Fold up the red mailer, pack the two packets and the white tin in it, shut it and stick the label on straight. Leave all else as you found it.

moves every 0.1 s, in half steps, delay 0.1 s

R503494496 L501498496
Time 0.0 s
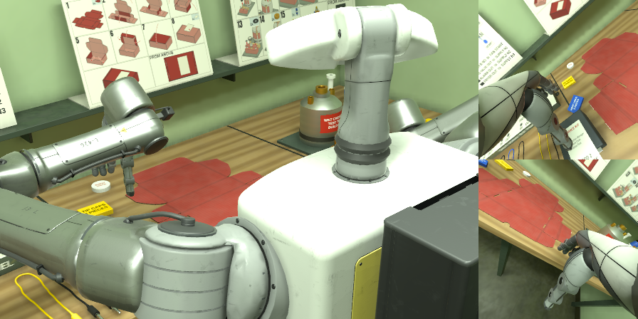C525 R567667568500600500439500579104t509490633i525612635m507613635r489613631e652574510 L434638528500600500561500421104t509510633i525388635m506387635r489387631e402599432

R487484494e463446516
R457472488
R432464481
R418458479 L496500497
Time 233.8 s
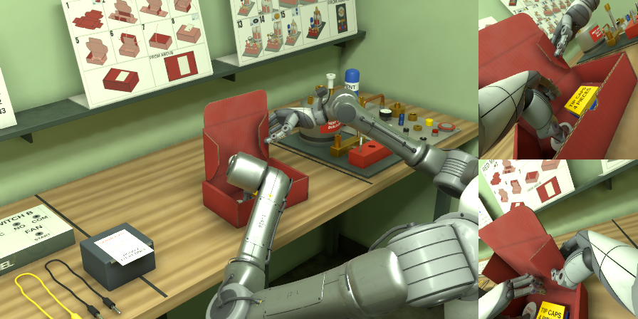C525 R514655616431550448440500580012t517541631i524569634m506571634r489571631e637669585 L501678590496591542508542409067t512491631i525408636m506408635r488405631e498680467

R488500496t499508497m500496499 Lr500501500
R490500497t498508498i500494499m500496500r500497500
R491498498t498506498i500494499r500498500
R494498498t498507498m500498500r500498500 Lt499504501
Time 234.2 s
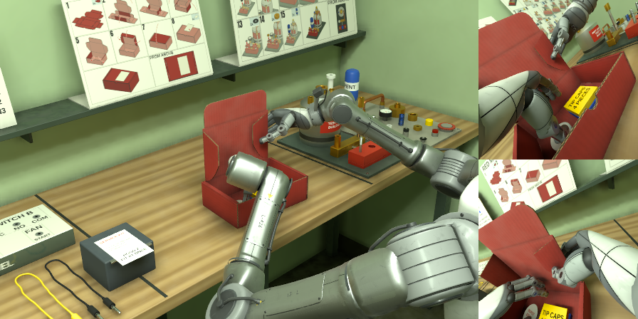C525 R512655616431550448440500580004t518545630i524565633m506566633r489567631e635668585 L501678590496591542508542409067t512490631i525408636m506408635r488406632e498680467

R493500497t498508497i499493498m500497499r500497500
R493500497t498508497i499493498m500497499 Lt499504501
Rt498509497i499493498m500497499 Lt499504500
Rt498509497m500497499r500497499
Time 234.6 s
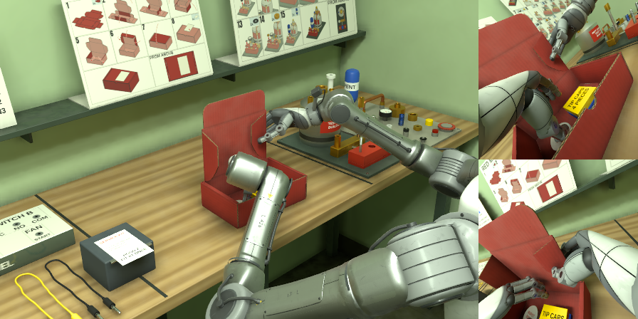C525 R511655616430550448440500580003t518545631i524564633m506565634r489565631e634668585 L501678590496591542508542409065t512489632i525408636m506408635r488406632e498680467

Rt497509497 Lt499504500
Rt497509497m500497499 Lt499503501
R499500494t497510497i500493498
R502500494t497510497m500496499
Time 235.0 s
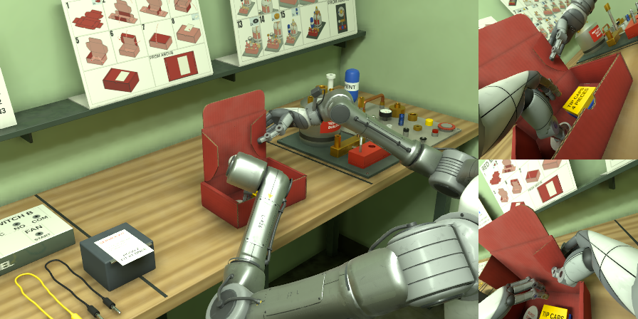C525 R511655616430550448440500580003t518545631i524563634m507565634r489565631e634668585 L501678590496591542508542409064t512488632i525408636m506408635r488406632e498680467

R504498495t497510496i499492498
R505498497t498506498i499495499m500497499r500498499
R507498498t500501500i500499500m500500499r500499500
R508498499t500501500i500500499r500499500
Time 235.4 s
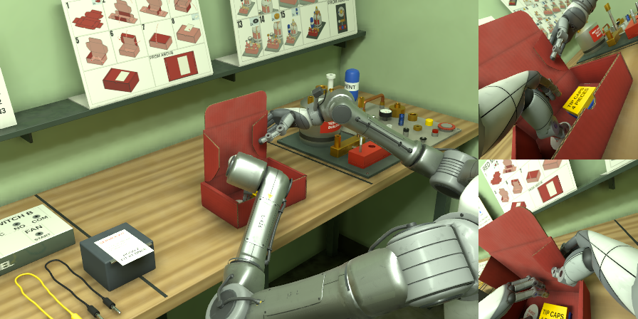C525 R512655616430550448440500580003t518544632i524563634m507565634r489566631e635668585 L501678590496591542508542409064t513487632i525408636m506408635r488406632e498680467

R510498500t500501499i500500499r500499500 Lt499505501
R513498500m500499500
R514500501i500499500m500499500r500499499 Lt499506501
R517500504t500500499i500502500m500502500r500501499 Lt499507501
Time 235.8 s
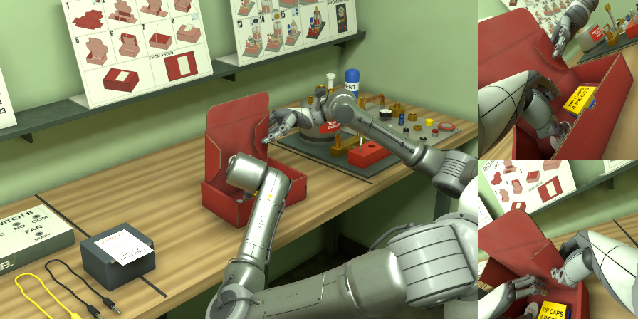C525 R513655615431550448440500580007t517542632i525565634m507567634r489568632e636669585 L501678590496591542508542410062t513486633i525408636m506408635r488407632e498681467

R522498508t499495499i500506500m500506499r500505499
R527498511t499496500i500503500m499502499r500502498 Lt499509501r501500499
R533498514t499492501i500506501m499504500r500504498
R544498515t498490502i499506501m499504501r500504500 Lt498510500
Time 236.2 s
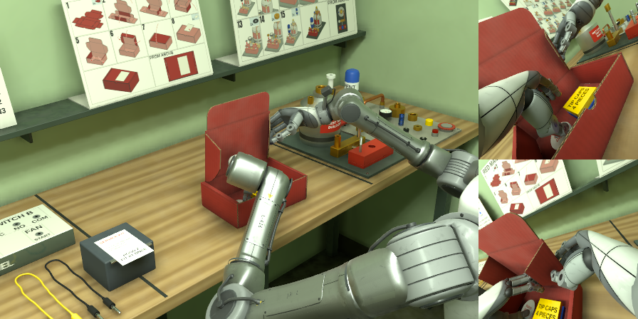C525 R518655617430550448440500580018t517537632i525571635m506572634r489571631e640669586 L501678590496591542508542410063t513486634i525408636m506408635r489407631e498681467

R566498517t498488501i499511500m500508500r500506501 Lt498511500
R578486512507500495500t500500501i500502500m500499501r500498501 Lr499500501
R571460496519500482500t500503501i501501500r500496500 Lt498512500
R555432480533500472500i501501501r500495500 Lt498512499
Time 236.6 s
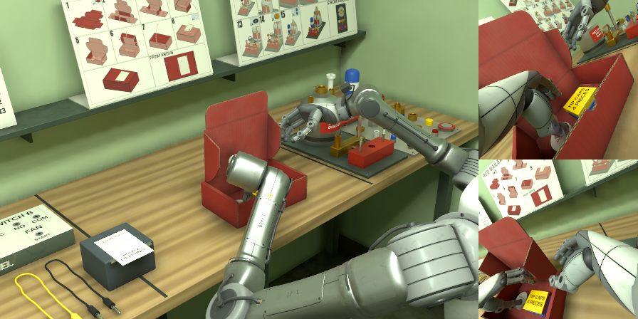C525 R533653620432554451441499581032t515529634i525579635m506576635r489575631e651670587 L501678590496591542508542410063t512487634i525408636m506408635r489407631e498680467

R537418471541502466500t501504500i500502500m500495500r500495500 Lt498512499
R518414468540502463500t501504500m500495500r500495500 Lt498513499
R490418474535502467500m500495500r500495500
R462422480532504470500t501503500m500495500r500495500
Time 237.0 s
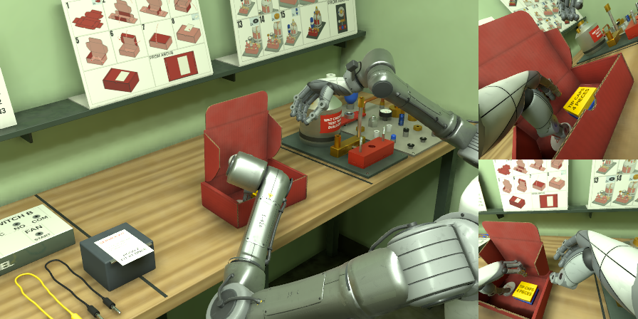C525 R540637616447580471441490580024t516534634i525580635m506569636r489568631e654654594 L501678590496591542508542410064t512488633i525408636m506408635r488407632e498680467

R436426484530504473500t501503500m500495500r500495500
R419428486529504474500t501503500m500495500r500495500
R413430486529506474500t501503500m500494500r500495500 Lt498511499
R413430486529506474500t501503500m500494500r500495500
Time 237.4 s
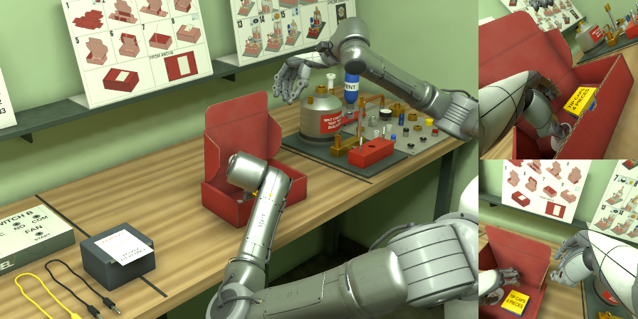C525 R526623614465593491441486579018t516537634i525580635m506563636r489562631e636633596 L501678590496591542508542410065t512489633i525408636m506408635r488407632e498680467

R413432486529506474500t500503500m500494499r500495500
R418442487527506476500t500503500m500495499r500496500 Lt499510500
R432468489525506482500t500503500 Lt499508500
R454492493519504487500t501503500 Lt499508499
